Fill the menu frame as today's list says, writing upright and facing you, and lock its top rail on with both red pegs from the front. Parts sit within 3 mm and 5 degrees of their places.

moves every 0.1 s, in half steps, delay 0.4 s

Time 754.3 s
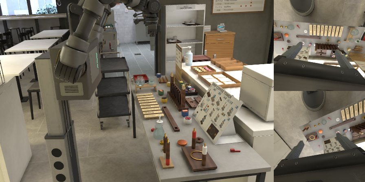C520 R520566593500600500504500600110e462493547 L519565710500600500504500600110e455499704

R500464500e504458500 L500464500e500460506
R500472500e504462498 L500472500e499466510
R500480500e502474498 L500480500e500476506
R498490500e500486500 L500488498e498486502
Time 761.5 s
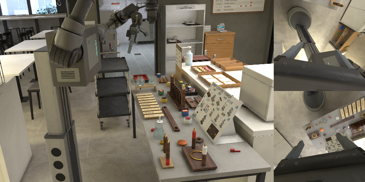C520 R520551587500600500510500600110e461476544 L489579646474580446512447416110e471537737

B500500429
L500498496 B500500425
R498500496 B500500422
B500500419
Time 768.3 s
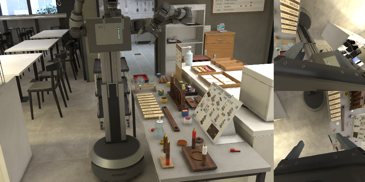C520 R463551685500600500599500514110e407476732 L513578730441580511421447469110e597537768

B500499531
R506498506 B500499545
L507498514 B500499555
B500499564
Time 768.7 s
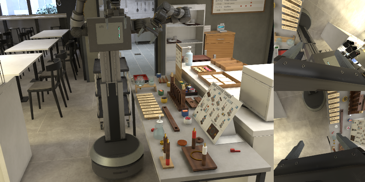C520 R466551690500600500598500518110e409475736 L514579737441580509422447466110e598536780

B500499570
R498500496 B500499575
B501498575
R498500500 B501498575
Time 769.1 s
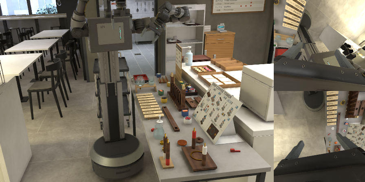C520 R478551694500600500596500529110e416476733 L521579746441580503427447457110e599536797

B501498574
B500498568
B500498560
B501498548
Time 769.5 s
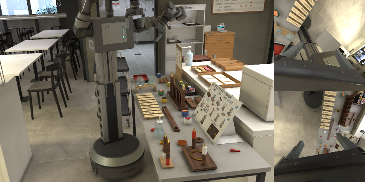C520 R501551705500600500587500549110e431476730 L531579765441580490438447442110e596537832

R494500494 B501498536
B501498525
L498500494
R498500498 L498500496
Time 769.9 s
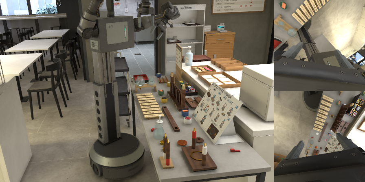C520 R520551720500600500575500566110e446476730 L537579785444580478451447431110e586537863

R498500498
hold
hold
hold
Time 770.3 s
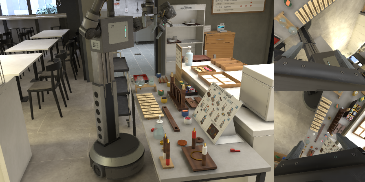C520 R525551726500600500570500571110e451476730 L537579792446580474456447427110e581537874

R492522492502510500460 L511508483500506494500 B500500500
R485546481504520498460 L526516461501512488460
R478570467506530498460 L541526436503518480460
R474584459506534498460e496518422 L548534420503522476460
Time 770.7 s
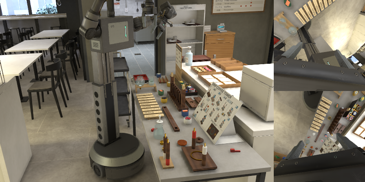C520 R525551725500600500570500571110e451476730 L537579791446580474456447427110e582536873

R468594458508538498466e499530408 L544546418503524472460
R470594460508540496500e499536406 L538556422503524472460
R474594467506542496500e503548402 L530568429503524472460
R477594471506540498500 L521576435503524472470
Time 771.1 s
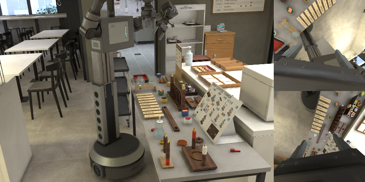C520 R523559723501600502579498562082e451477723 L542581785451584478447451431107e585533863

R483596471506540498500e511564410 L519582435503526472500e496500388
R490596469508540496500e512570415 L522580431501526472500
R492596470508540496500e514570427 L524578429501524472500e482498389
R495596474506540498500e517570439 L526572429503524472500e474494391
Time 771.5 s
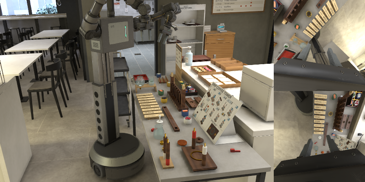C520 R517578715504600507593494537048e451484704 L550592769464593488428464441050e588528839

R499596478506540498500e517584437 L528566431503524472500e469500396
R501596480506538496500e515590441 L529558437501522476500e471512408
R505598480506538496500e515586451 L525546451501516480500
R509598480506540496500e512590455 L518532465501510486500
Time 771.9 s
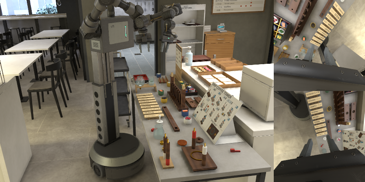C520 R514598708508599511599491509048e453498687 L555609755481598496413481454034e586528816

R509598484508540498500e510600454 L509516482500506492500
R509596486508540498500 L502506494
R508594492506540496500
R506594496506540496500
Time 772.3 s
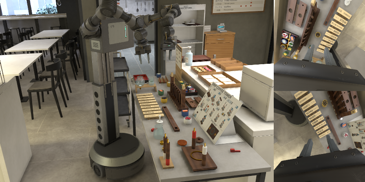C520 R514619704513598512598490481048e457515675 L560621742497600500405497468034e580530797

R504592502506540496500
R504590506506540496500e503600486
R503588514506540496500e499604488
R501588518506540496500e500596496
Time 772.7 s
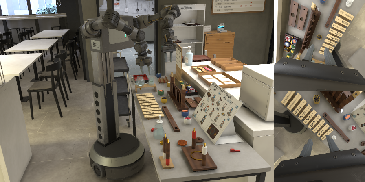C520 R516639701518598513588490453048e459535668 L561623740500600500404500471034e578530793

R501584524506540496500e508580506
R498584532506540498500
R498580540508540498500
R496578544508540496500
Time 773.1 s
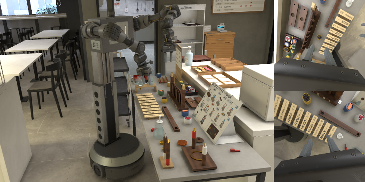C520 R517658702523597512571492430048e460554665 L561623740500600500404500471034e578530794

R494580546506540496500
R494582546506538496500
R494584544506538496500 L500500500
R494584540506534498500
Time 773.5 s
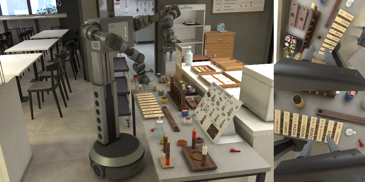C520 R517675708527596509548495412048e462571667 L561623740500600500404500471034e578530794

R497570524504520498500
R500554508
R500528500
hold
